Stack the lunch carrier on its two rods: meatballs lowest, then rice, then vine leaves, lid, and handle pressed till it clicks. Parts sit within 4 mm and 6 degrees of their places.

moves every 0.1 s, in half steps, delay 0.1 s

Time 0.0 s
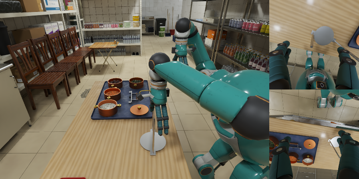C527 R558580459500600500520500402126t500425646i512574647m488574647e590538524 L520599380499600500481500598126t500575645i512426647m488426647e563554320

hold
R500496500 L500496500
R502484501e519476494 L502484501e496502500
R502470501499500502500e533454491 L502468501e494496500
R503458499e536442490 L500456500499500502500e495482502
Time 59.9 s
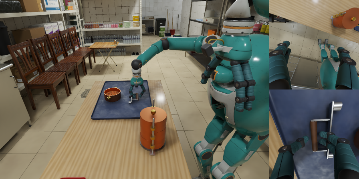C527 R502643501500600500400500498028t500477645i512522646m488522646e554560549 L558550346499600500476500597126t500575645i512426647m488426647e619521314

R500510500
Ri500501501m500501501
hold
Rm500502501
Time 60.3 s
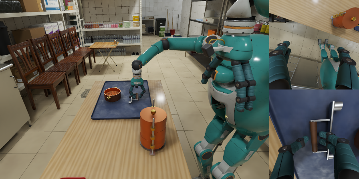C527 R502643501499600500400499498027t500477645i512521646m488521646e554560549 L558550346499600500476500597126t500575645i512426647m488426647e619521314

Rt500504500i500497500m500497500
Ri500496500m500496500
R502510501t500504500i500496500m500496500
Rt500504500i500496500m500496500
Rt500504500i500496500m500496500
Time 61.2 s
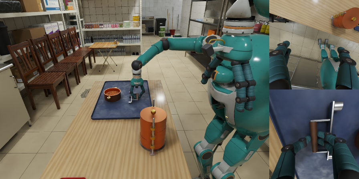C527 R502644501500600500400500498016t500483645i512516647m488516647e554560549 L558550346499600500476500597126t500575645i512426647m488426647e619521314

Rt500529484i500476489m500476489
Rt500527485i500478490m500478490
Rt500527485i500478490m500478490
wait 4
R499498502
R500486500
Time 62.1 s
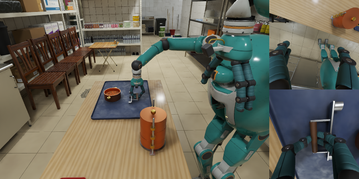C527 R502644501500600500400500498011t500485644i512514646m488514646e554560549 L558550346499600500476500597126t500575645i512426647m488426647e619521314

R500470500
R500454500
R500434500
R501418496
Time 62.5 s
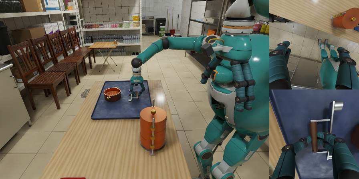C527 R502638501500600500400500498011t500486644i512514646m488514646e555558550 L558550346499600500476500597126t500575645i512426647m488426647e619521314

R501408492500506500500
R504412484499516497500
R505432474500526496500
R506456466498532493500
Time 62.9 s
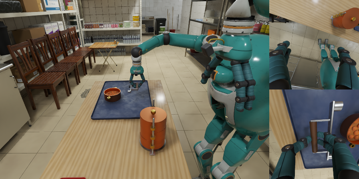C527 R502619499500600500400500503011t500486644i512514646m488514646e556550551 L558550346499600500476500597126t500575645i512426647m488426647e619521314

R505470463498536493500
R505472463498538493500
R507474464498538493500
R507472464498538495500e487486482
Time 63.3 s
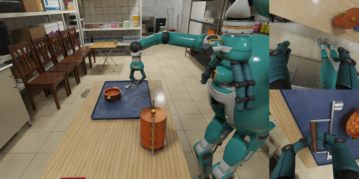C527 R504611492505600498405505529011t500486644i512514646m488514646e552548547 L558550346499600500476500597126t500575645i512426647m488426647e619521314

R507472464498536495500
R505472463496536494500
R505472463495538496500
R507474464495538496500
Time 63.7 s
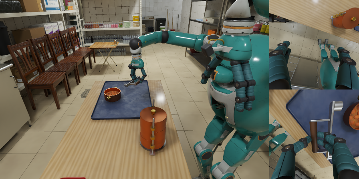C527 R505605484508600495417510555011t500486644i512514646m488514646e550546544 L558550346499600500476500597126t500575645i512426647m488426647e619521314

R507474464495536496500
R507472464496536494500
R507472464495538496500
R507472464495538496500
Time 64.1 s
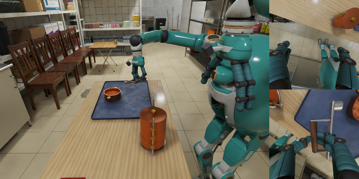C527 R507599476509599489436514575011t500486644i512514646m488514646e548545541 L558550346499600500476500597126t500575645i512426647m488426647e619521314

R507472464495536496500
R507472464494536498500
R507472464494538498500
R507474464494538498500
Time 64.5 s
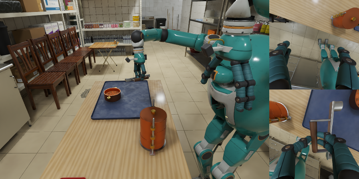C527 R508593468507598483460518590011t500486644i512514646m488514646e547543539 L558550346499600500476500597126t500575645i512426647m488426647e619521314

R507474464494536498500
R507472464494536500500
R507472464494538500500
R509472465494538500500e499480491
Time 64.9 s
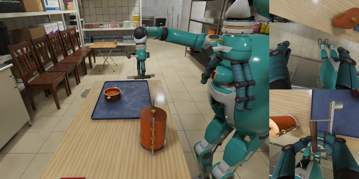C527 R510588460503597477486523596011t500486644i512514646m488514646e547540537 L558550346499600500476500597126t500575645i512426647m488426647e619521314

R507472464494538500500
R507472464494536500500
R510476463491536501500
R507476464490536503500
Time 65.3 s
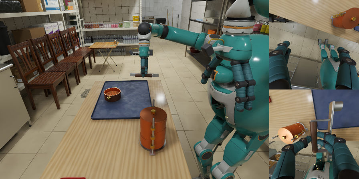C527 R511582452496596473514527595011t500486644i512514646m488514646e546537535 L558550346499600500476500597126t500575645i512426647m488426647e619521314

R507482464488536504500
R509486465485534505500
R509492465480532507500
R509498465479530511500
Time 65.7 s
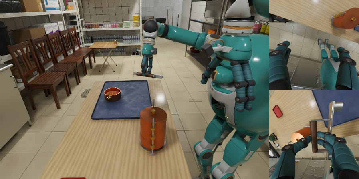C527 R513577444485593467537536585011t500486644i512514646m488514646e546535534 L558550346499600500476500597126t500575645i512426647m488426647e619521314

R509502465478528513500
R509502465479528516500
R508504467481528516500
R509504465481526516500
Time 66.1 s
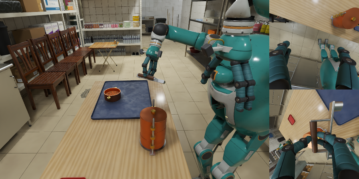C527 R515577436468585458550553568011t500486644i512514646m488514646e546535535 L558550346499600500476500597126t500575645i512426647m488426647e619521314

R510504463481526516500
R510504463482528519500
R509504465484528520500
R510504463483528521500
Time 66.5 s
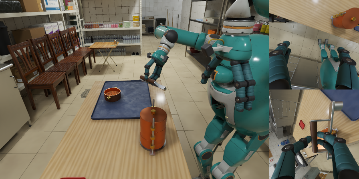C527 R516578428449573455554569549011t500486644i512514646m488514646e544538530 L558550346499600500476500597126t500575645i512426647m488426647e619521314

R510504463485528522500e474514434
R510504463487528523500e476514422
R508502462487528523500e478518412
R509500460489526524500
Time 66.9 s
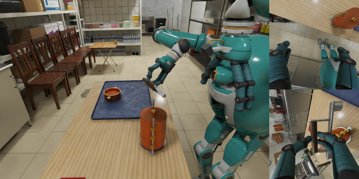C527 R518578420429558460550581529011t500486644i512514646m488514646e538541516 L558550346499600500476500597126t500575645i512426647m488426647e619521314

R509506460491528524500e489514400
R509500460492528527500e500490393
R510502461493528525500e510472388
R508506462495528526500e518470385
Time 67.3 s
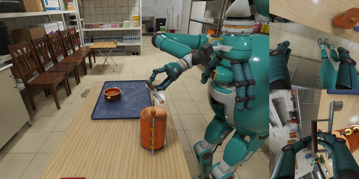C527 R520578412413540472538591513011t500486644i512514646m488514646e536543494 L558550346499600500476500597126t500575645i512426647m488426647e619521314

R507502460495528526500e527472384
R509502460496528526500e536476388
R510500461499526525500e550470386
R508500462499526525500e566460388
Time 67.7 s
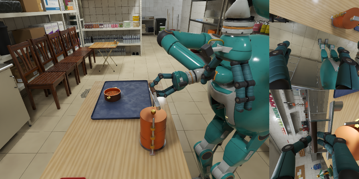C527 R521579404403522490522598503011t500486644i512514646m488514646e542537469 L558550346499600500476500597126t500575645i512426647m488426647e619521314

R506502468499524521500e568468400
R506498472499520519500e562480421
R505504481502514511500e541498447
R502498488502508507500e527500468
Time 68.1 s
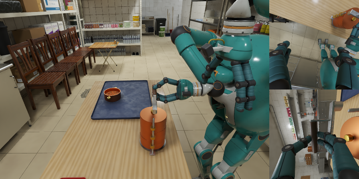C527 R523579397400505508505600500011t500486644i512514646m488514646e556531448 L558550346500600500476500597126t500575645i512426647m488426647e619521314

R500500494499504502500e515500484
hold
R500500500500500500500
hold
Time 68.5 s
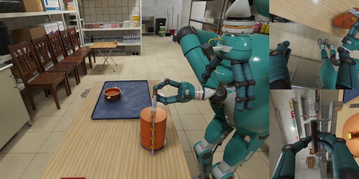C527 R523579395401501512501600500011t500486644i512514646m488514646e560531444 L558550346499600500476500597126t500575645i512426647m488426647e619521314

hold
hold
R498506499500496500500
R496512500501494498500e503494499
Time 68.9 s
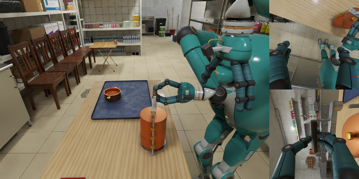C527 R523579395401501512501600500011t500486644i512514646m488514646e560531444 L558550346499600500476500597126t500575645i512426647m488426647e619521314

R497516501e507492494
R500514500e511496489
R500514500e511500489
R498510499e510498491
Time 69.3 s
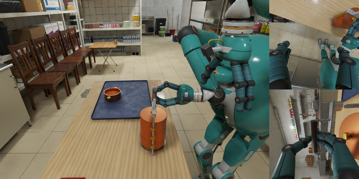C527 R522583395400502509502600501011t500486644i512514646m488514646e561530442 L558550346500600500476500597126t500575645i512426647m488426647e619521314

R500514500e510500491
R500514500e511500489
R501510498e512496490
R500512500e510500491
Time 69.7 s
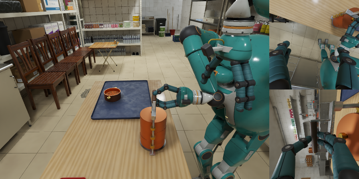C527 R522585395400502509502600501011t500486644i512514646m488514646e563530440 L558550346499600500476500597126t500575645i512426647m488426647e619521314

R500508500e512498492
R500510500e512498492
hold
hold
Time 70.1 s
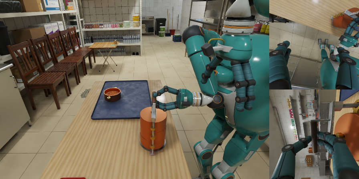C527 R522588395400502509502600501011t500486644i512514646m488514646e566530438 L558550346499600500476500597126t500575645i512426647m488426647e619521314

hold
hold
R500506500
R500510500
R500514500
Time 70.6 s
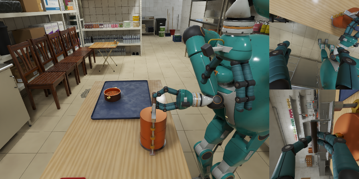C527 R522588395400502509502600501011t500486644i512514646m488514646e566530438 L558550346499600500476500597126t500575645i512426647m488426647e619521314

R500518500
R500522500
R500526500
R500528500i500483491m500483491
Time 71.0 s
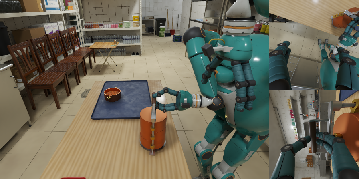C527 R522589395400500509500600500011t500483645i512511645m488511645e566532437 L558550346499600500476500597126t500575645i512426647m488426647e619521314

R500530500t500531484i500482491m500482491
hold
R500526500
Rt500534482i500486492
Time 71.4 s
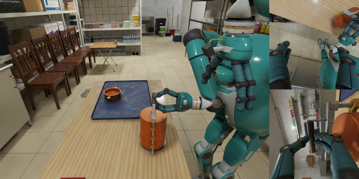C527 R522590395400499510499600500011t500479646i512507644m488507644e566533437 L559550346499600500476500597126t500575645i512426647m488426647e619521314

Rm500486492
hold
Ri500487493
R500520500
R500514500
R500506500
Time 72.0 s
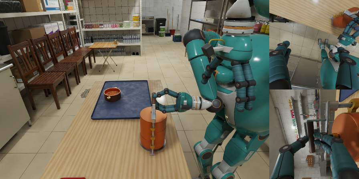C527 R522591395400499509499600500011t500478646i512506643m488506643e566533437 L559550346499600500476500597126t500575645i512426647m488426647e619521314

R500498500
R500492500t500534483i500485492
R500486500t500532484m500483491
R500484500t500530485i500481490m500481490
